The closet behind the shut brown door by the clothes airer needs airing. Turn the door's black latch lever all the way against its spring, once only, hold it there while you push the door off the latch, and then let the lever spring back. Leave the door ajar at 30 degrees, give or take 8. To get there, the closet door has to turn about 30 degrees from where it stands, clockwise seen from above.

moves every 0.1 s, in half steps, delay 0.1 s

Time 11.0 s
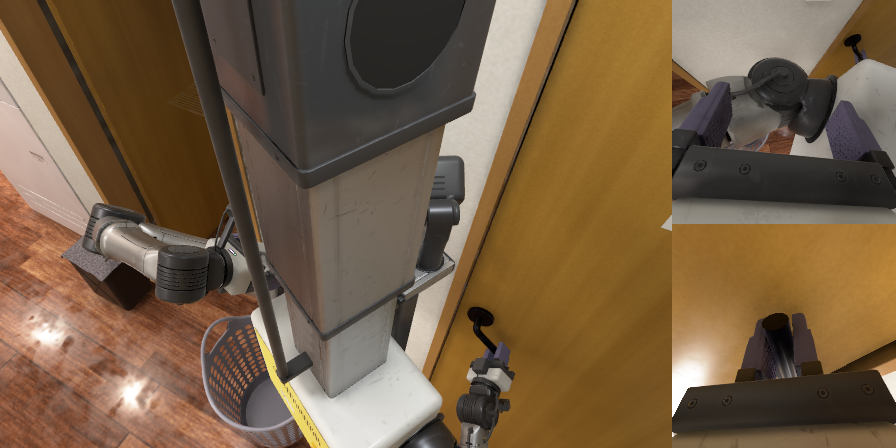C549 R603766375551499586445576534019e556782260 L467661369556559558571502429094e385667393

R529512579503512509500
R533510578503512508500e499508597
R539508577499514504500e505500600
R548502579495514498500
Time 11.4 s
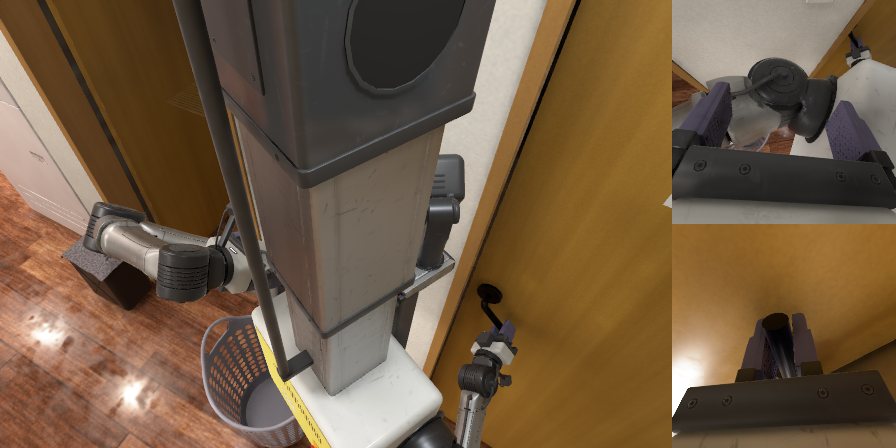C549 R612766392560499580448576539019e556785280 L467661370556559558571502429094e385667393

R558494577488516489500
R565488573483516482500
R568484568481516481500
R566484562478516480500
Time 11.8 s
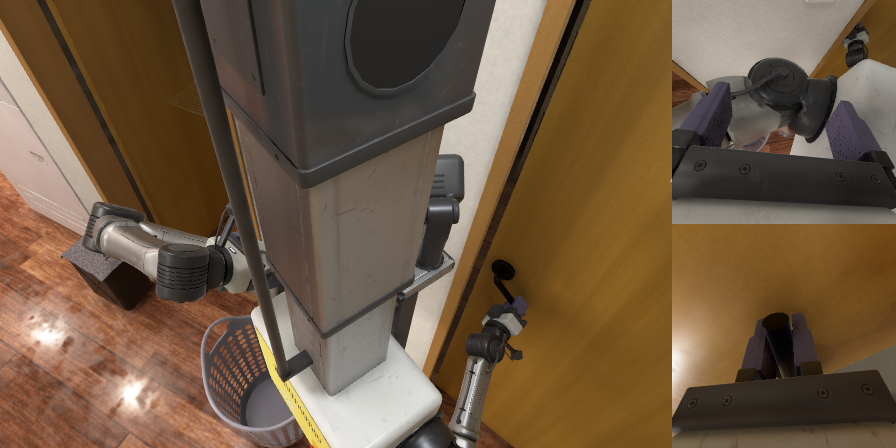C549 R626764408569499572461584538018e561781302 L467661370556559558571502429094e385667393

R567482560476516481500
R568480557476516481500
R567480553475514483500
R563480548475514483500
